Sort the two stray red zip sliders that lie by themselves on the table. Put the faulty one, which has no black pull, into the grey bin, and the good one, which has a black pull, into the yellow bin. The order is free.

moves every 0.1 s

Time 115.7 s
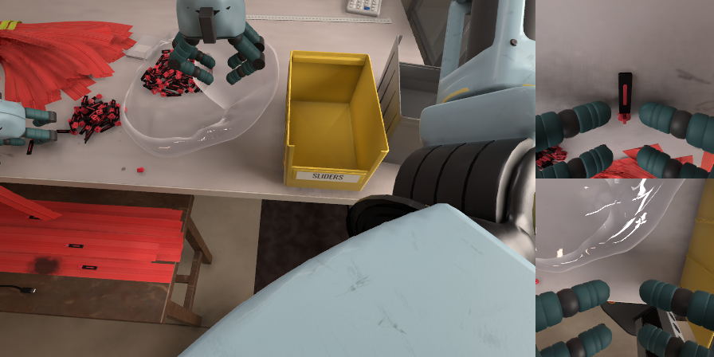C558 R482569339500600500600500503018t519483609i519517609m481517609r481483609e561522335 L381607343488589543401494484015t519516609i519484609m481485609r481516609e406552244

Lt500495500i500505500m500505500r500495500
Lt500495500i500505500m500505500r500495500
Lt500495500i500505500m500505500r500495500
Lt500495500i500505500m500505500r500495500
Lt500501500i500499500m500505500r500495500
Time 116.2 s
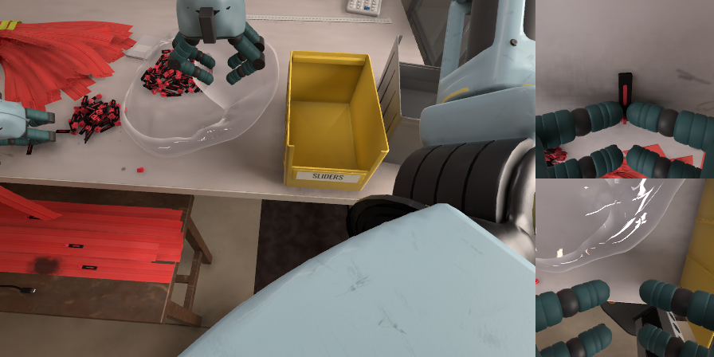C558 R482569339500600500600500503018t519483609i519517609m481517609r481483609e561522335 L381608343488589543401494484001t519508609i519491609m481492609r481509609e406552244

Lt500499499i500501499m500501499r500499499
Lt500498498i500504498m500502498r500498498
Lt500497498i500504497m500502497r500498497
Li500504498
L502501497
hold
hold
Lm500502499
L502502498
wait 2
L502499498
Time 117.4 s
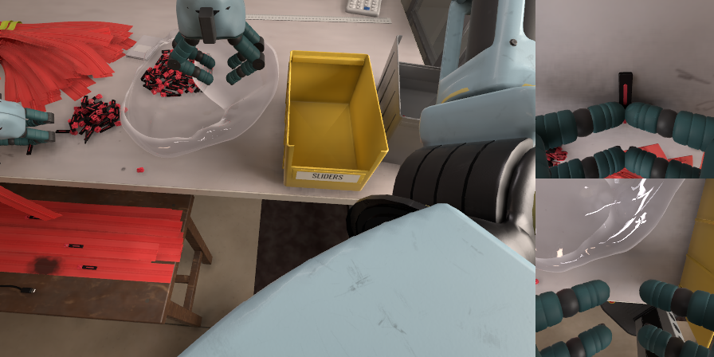C558 R482569339500600500600500503018t519483609i519517609m481517609r481483609e561522335 L381607343488589543401494484000t519508608i519492608m481494608r481507608e406552244

L502496498
L502491498
L503486498
L503480498
L503477498t500499500i500501499m500501500r500499500
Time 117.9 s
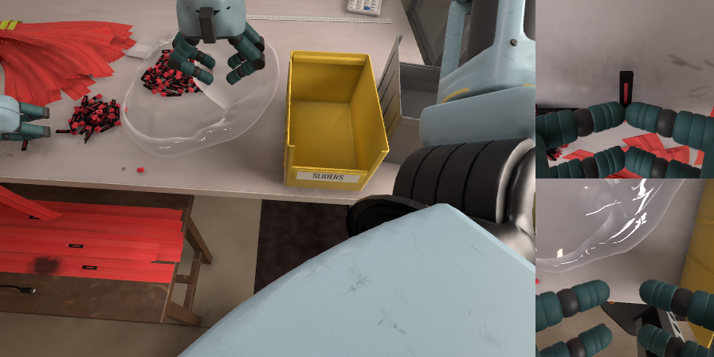C558 R482569339500600500600500503018t519483609i519517609m481517609r481483609e561522335 L381604343488589543401494484000t519508608i519493608m481494608r481507608e406550244

L502480498
Lm500501499
Li500502499
hold
L503499498
hold
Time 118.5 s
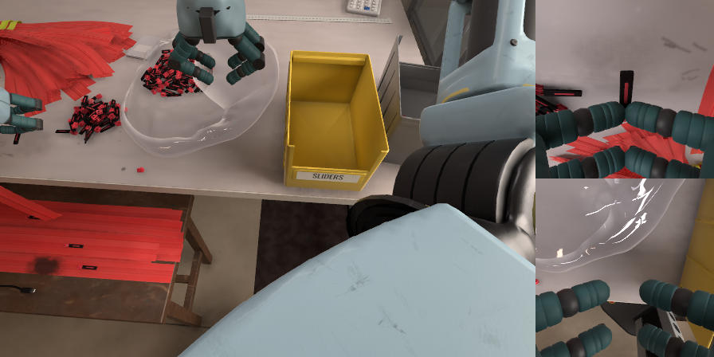C558 R482569339500600500600500503018t519483609i519517609m481517609r481483609e561522335 L381599343488589543401494484000t519507609i519493608m481494608r481507608e405548243

hold
L510500495
L520500492
L534500487
L546500483500500501500
L556501481
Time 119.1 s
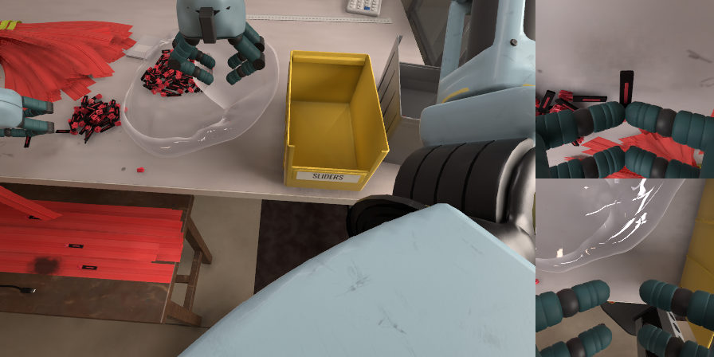C558 R482569339500600500600500503018t519483609i519517609m481517609r481483609e561522335 L387599341487589543401494484000t519508609i519493608m481494608r481507608e402547239

L563503480
L566505482
L567508484t500498499m500502499r500498499
L560510488
L552512491i500503498m500503498r500497498
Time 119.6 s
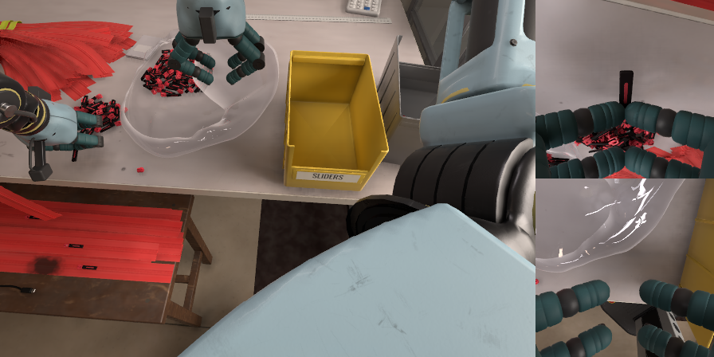C558 R482569339500600500600500503018t519483609i519517609m481517609r481483609e561522335 L413600334486589544402493484000t519507609i519493609m481494608r481507608e400546237

L539513494t500498498
L527515496t500498499i500502499m500502499r500499499
L516515498
L510516499500500500500m500501499
L505512500t500499500i500501500m500501500r500499500
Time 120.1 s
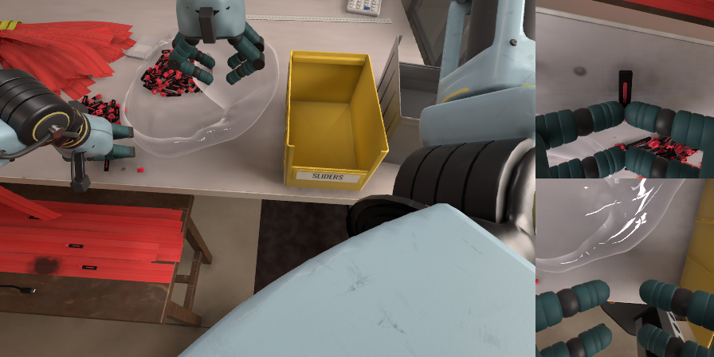C558 R482569339500600500600500503018t519483609i519517609m481517609r481483609e561522335 L423606333487589543402493484000t519507609i519492609m481494608r481507608e402548239

Lt500501500i500499500m500499500r500500499
L501504499t500503500i500497500m500497500r500502500
L501503499t500505500i500495500m500495500r500505500
Lt500508500i500492500m500493500r500507500
Lt500507500i500492500m500494500
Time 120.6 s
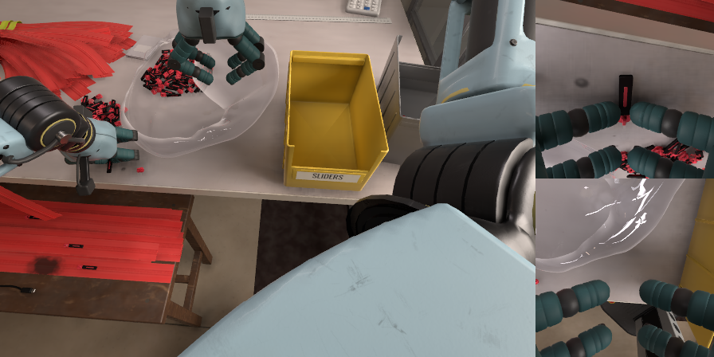C558 R482569339500600500600500503018t519483609i519517609m481517609r481483609e561522335 L423608333486589543402493484007t519512609i519489608m481489609r481511608e402549239

Lt500504500r500504500
Lt500501500i500495501m500497500
hold
hold
L502490500t500501500i500496501m500498500r500502500
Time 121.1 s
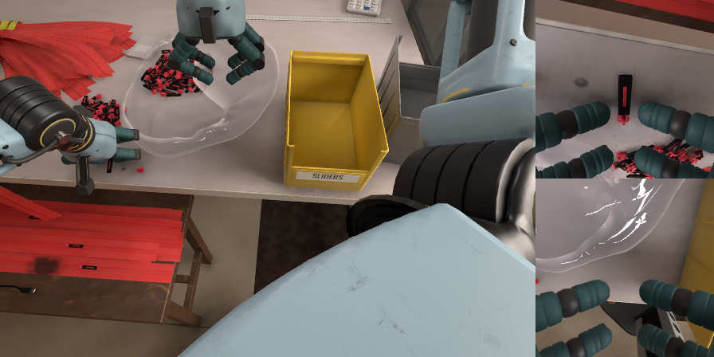C558 R482569339500600500600500503018t519483609i519517609m481517609r481483609e561522335 L423608333486589543402493484017t519516609i519483608m481484609r481515608e402549239

R500502499 L501478499t500506500i500491501m500493500r500507500
R492505497 L497463494499500500500t500510502i500490502m500490502r500511502
R482510494500499500500 L490454487i500494502e491478487
R469516490499498500500 L479454475497500499500t500505501m500495501
R458522487 L468459463496500499500
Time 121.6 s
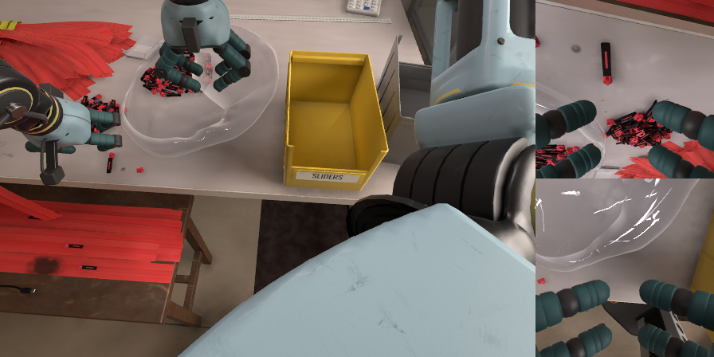C558 R475572337500600499600500504018t519483609i519517609m481517609r481483609e556521336 L419593328487590542402493484036t519526610i519474611m481475610r481526610e399542236

R448526484499497500500 L460467453495500498500
R442529483 L456474447494500498500
R439531482499497501500 L454478444493500498500
R438532481499497501500e425507492 L452480443493500498500
R438533481499497501500e425511487 L452481443493500498500
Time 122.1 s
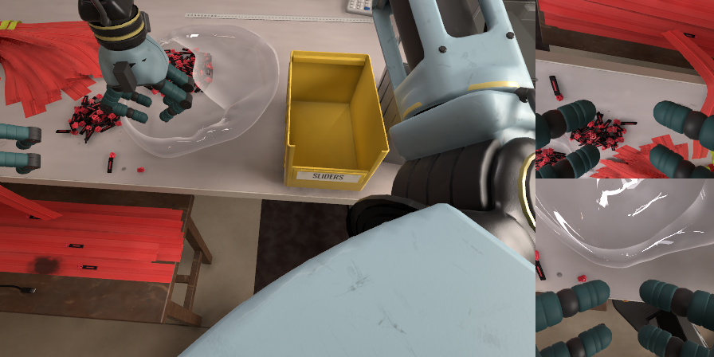C558 R452583331501600498600499508018t519483609i519517609m481517609r481483609e534521336 L402583308489593536401495485036t519526610i519474611m481474610r481526610e390538216

R439533481499497501500 L452482443493500498500
R445533483 L455483445493500499500
R452533485499498502500 L459484450494500499500
R462531488500498502500 L467487458494500499500
R470528490500498502500 L474490467
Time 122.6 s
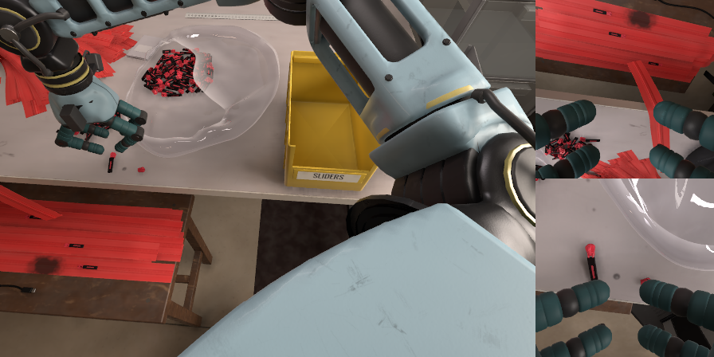C558 R432595325501600496599499511018t519483609i519517609m481517609r481483609e511527331 L385577288491595529401496485036t519526610i519474611m481474610r481526610e388538198

R478527492 L484493479
R482527494500499501500
R488528496
R493526497
R497519498
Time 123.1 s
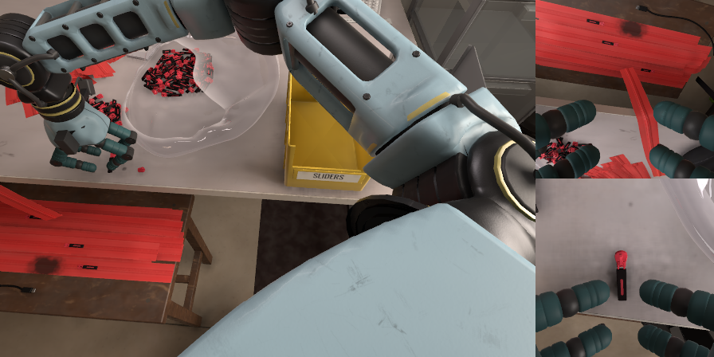C558 R426606323501600496599499512018t519483609i519517609m481517609r481483609e503534328 L382575284491596527401495485036t519526610i519474611m481474610r481526610e388538194

hold
hold
R502502500
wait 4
R503501500
R503502500
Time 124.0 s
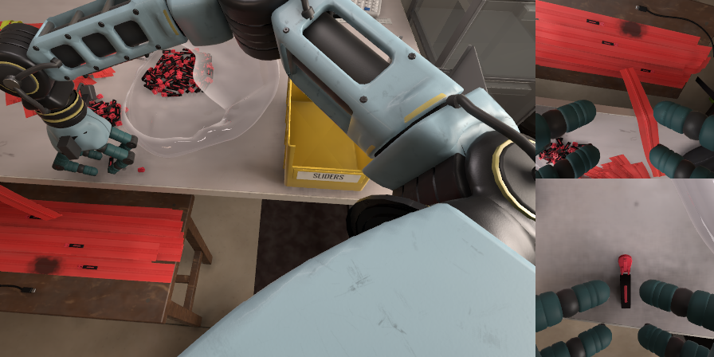C558 R425608323501600496599500512018t519483609i519517609m481517609r481483609e502535327 L382575284491596527401495485036t519526610i519474611m481474610r481526610e388538194

R503504500
R502505501
R502505501
R502505500
R503505500
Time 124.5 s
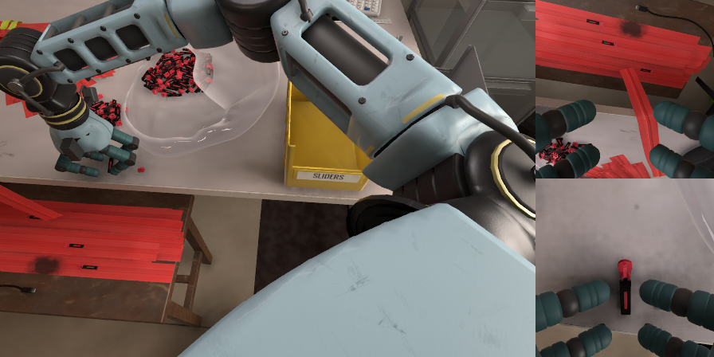C558 R425609323501600496599500512018t519483609i519517609m481517609r481483609e502536327 L382575284491596527401495485036t519526610i519474611m481474610r481526610e388538194

R503505499
R503506500
R502506500
R502506500
R503500499
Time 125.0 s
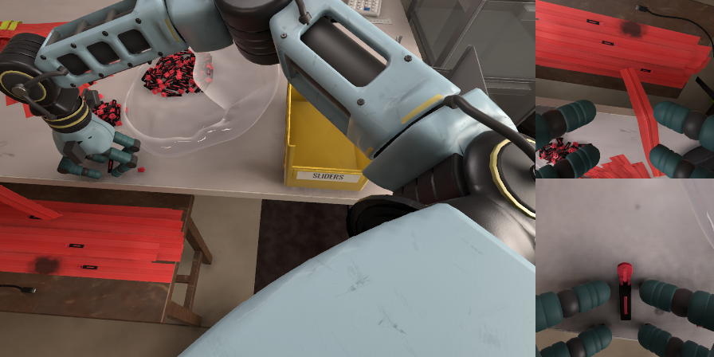C558 R425611323500600496599500512018t519483609i519517609m481517609r481483609e502537328 L382575284491596527401495485036t519526610i519474611m481474610r481526610e388538194

R503500500
hold
hold
Rt500499500 L502500499
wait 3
R502501499t500502500i500498500m500498500r500502500
Rt500505500i500495500m500495500r500505500
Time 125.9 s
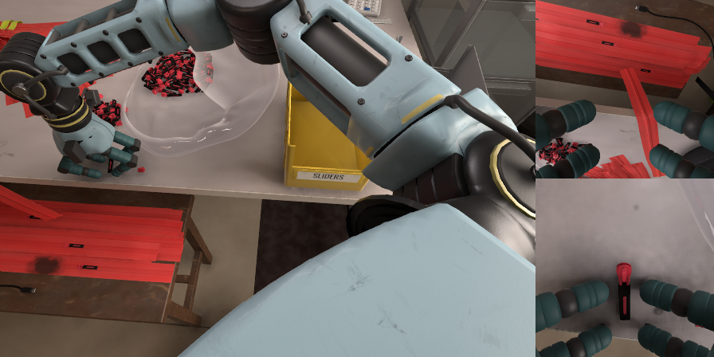C558 R425610323501600496599500512018t519483609i519517609m481517609r481483609e502537328 L382575284491596527401495485036t519526610i519474611m481474610r481526610e388538194

hold
Rt500505500i500495500m500495500r500505500
Rt500505500i500495500m500495500r500505500
Rt500505500i500495500m500495500r500505500
Rt500505500i500495500m500495500r500505500
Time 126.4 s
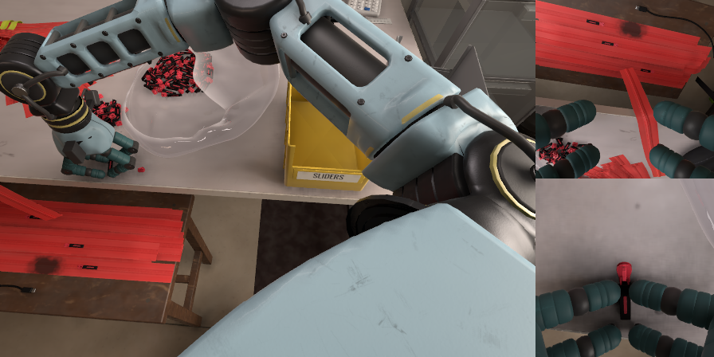C558 R425611323501600496599500512005t519490609i519511609m481510609r481490609e502537328 L382575284491596527401495485036t519526610i519474611m481474610r481526610e388538194

Rt500499500i500501500m500495500r500505500
Rt500501499i500499499m500500499r500501499
Rt500502498i500496497m500498498r500502498
Rt500503498
R503498500r500502498
R503495500
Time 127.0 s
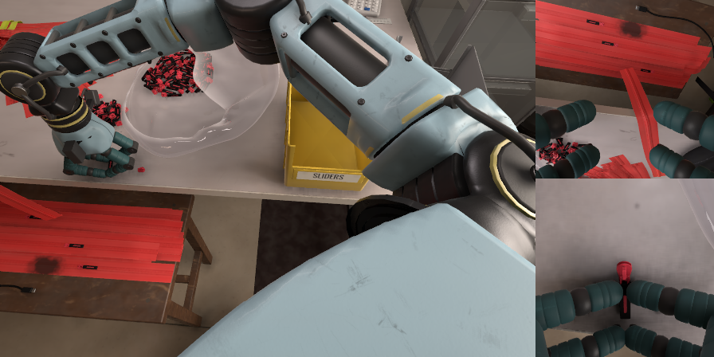C558 R425610323501600496599500512001t519491608i519509608m481507608r481493608e502537328 L382575284491596527401495485036t519526610i519474611m481474610r481526610e388538194

R502490500
R502486500
R502482499t500502500i500498499
R503478499
R503481499m500498499r500502499
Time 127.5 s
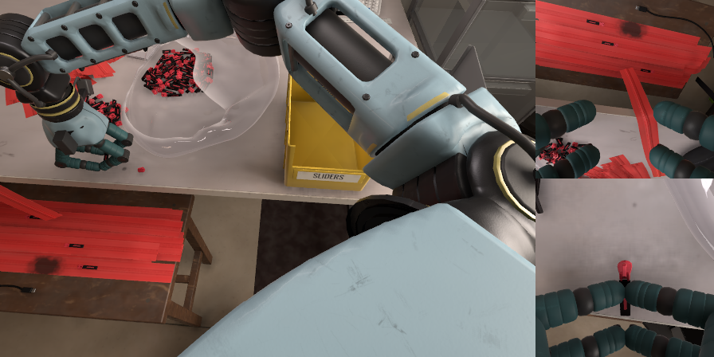C558 R425604323500600496599500512000t519493608i519508608m481507608r481493608e503534328 L382575284491596527401495485036t519526610i519474611m481474610r481526610e388538194

Ri500497499m500497499
Rr500503499
hold
hold
hold
R502498500 L502498500
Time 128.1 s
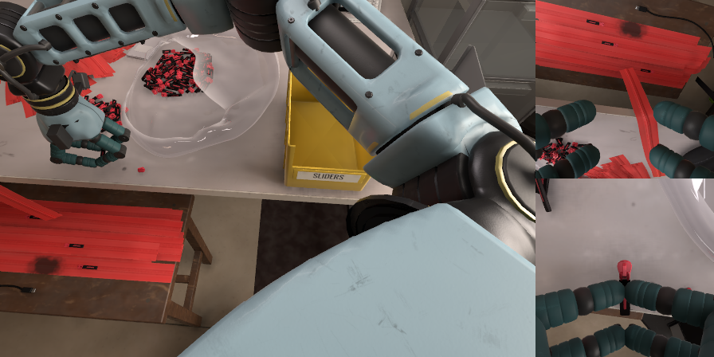C558 R425602323501600496599500512000t519493609i519507609m481506609r481494609e503533327 L382575284491596527401495485036t519526610i519474611m481474610r481526610e388538194

R502492500e490497494 L502492500e500494502
R502484500e490488494 L502483500e500485502
R503475500e490479494 L502475500e500476502
R503468500e491474493 L502467500e500471502
R503465500e491473493 L502465500e500470503
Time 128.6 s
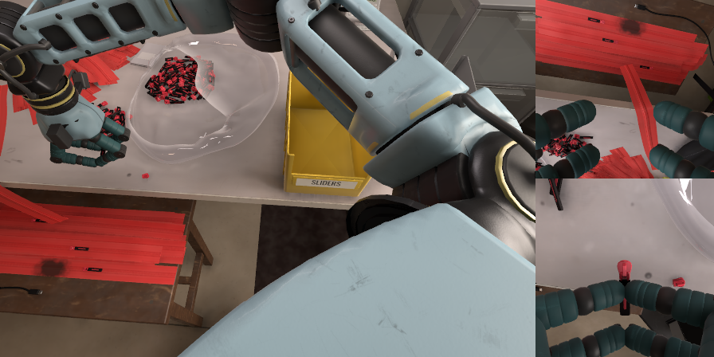C558 R425601323501600496599500512000t519493609i519507609m481506609r481494609e503533327 L382575284491596527401495485036t519526610i519474611m481474610r481526610e388538194

R503467499e491474493 L502466500e500471502
R503470499e490476493 L502470500e500473502
R502474499e490479493 L502474499e500476502
R502475500e490480494 L502475499e499477502
R502474500e489478494 L502473500e499475502
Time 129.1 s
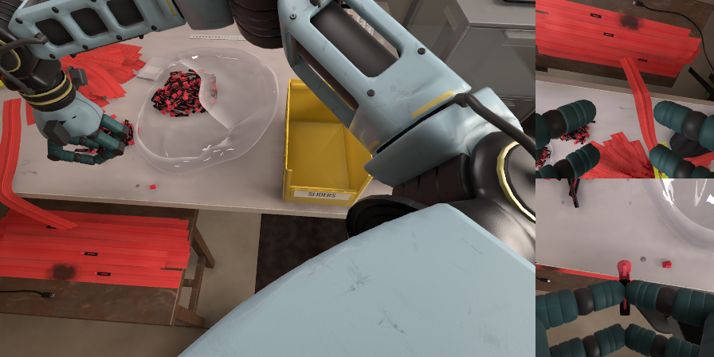C558 R425600323501600496599500512000t519493609i519507609m481506609r481494609e504532327 L382574284491596527401495485036t519526610i519474611m481474610r481526610e388537194

R503472500e490476494 L502471500e500473502
R503472500e490476493 L502472500e500472502
R503476499e489479493 L502476500e500475501
R503483499e489485493 L502483500e499481501
hold
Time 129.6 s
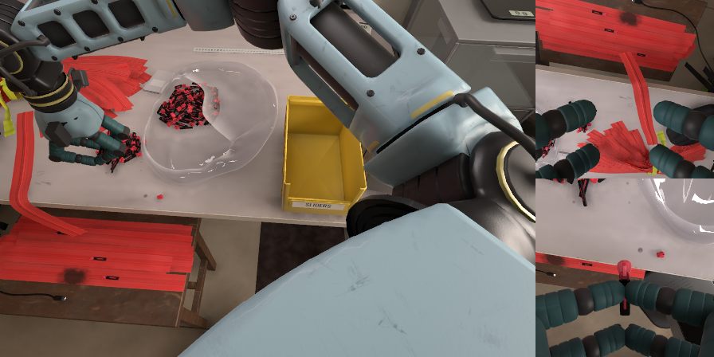C558 R425600323500600496599500512000t519493609i519507609m481506609r481494609e504531327 L382574284491596527401495485036t519526610i519474611m481474610r481526610e388537194

hold
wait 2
R503500500 L502500499
hold
hold
R515501501
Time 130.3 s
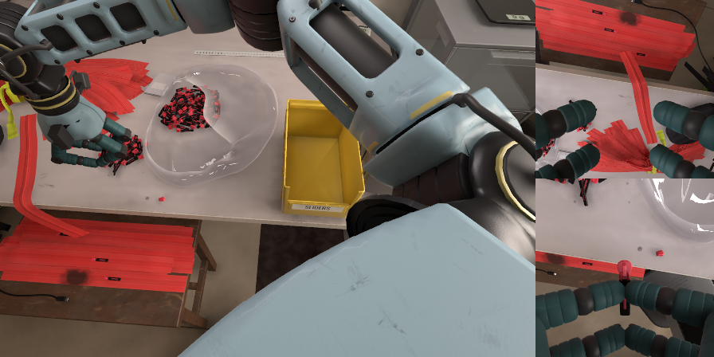C558 R426602323501600496599500512000t519493609i519507609m481506609r481494609e504533328 L382576284491596527401495485036t519526610i519474611m481474610r481526610e388538194

R529501503500501500500
R548501505500503500500
R561501507500504500500
R571501507500504500500
R576501507501504500500
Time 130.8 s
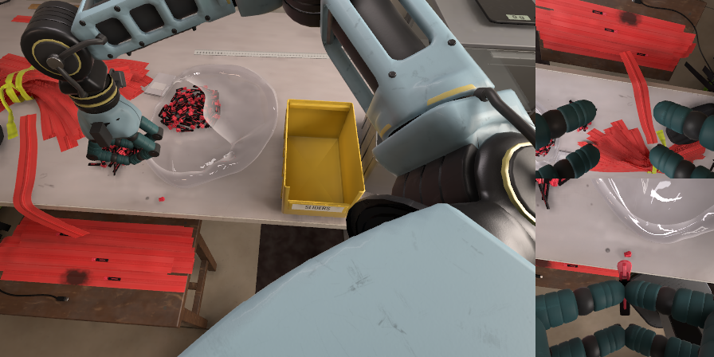C558 R442602325500600497600501509000t519493609i519507609m481506609r481494609e519529335 L382576284491596527401495485036t519526610i519474611m481474610r481526610e388538194

R579501507501504499500e560492514
R580502507501504499500e562495510
R580502508500504499500e563498505
R580502508500504499500
R580502508500504499500 L502500500
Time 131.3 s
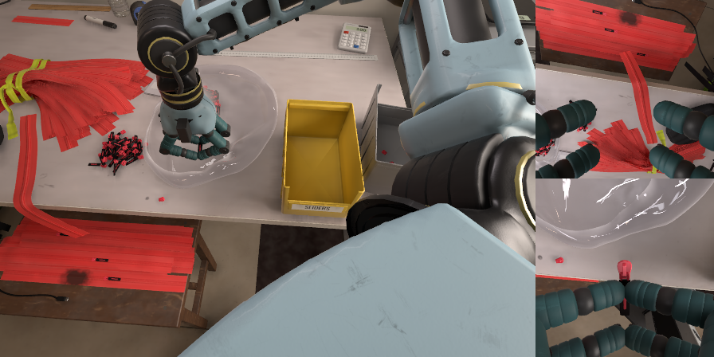C558 R469602328499600498600501504000t519493609i519507609m481506609r481494609e549527340 L382576284492596527401496485036t519526610i519474611m481474610r481526610e388538194

R580502507500504499500
R580502507500504499500e571531485
R580502507500504499500
R580502508501505498500
R579503507501505498500
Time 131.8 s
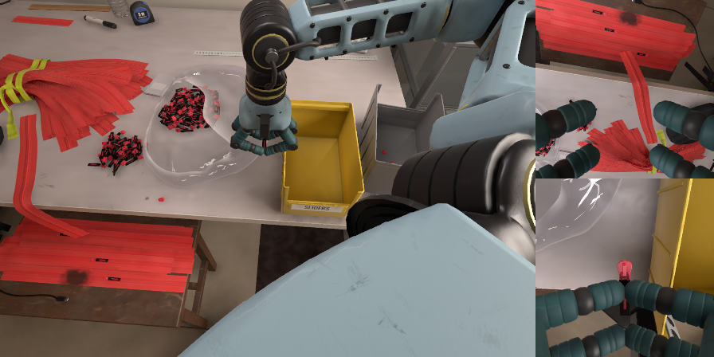C558 R501602332498600499600502498000t519493609i519507609m481506609r481494609e582541331 L382576284492596527401496485036t519526610i519474611m481474610r481526610e388538194

R575508507501504498500
R568516506500503498500
R553528505500503498500
R537540503
R522548502e505496495
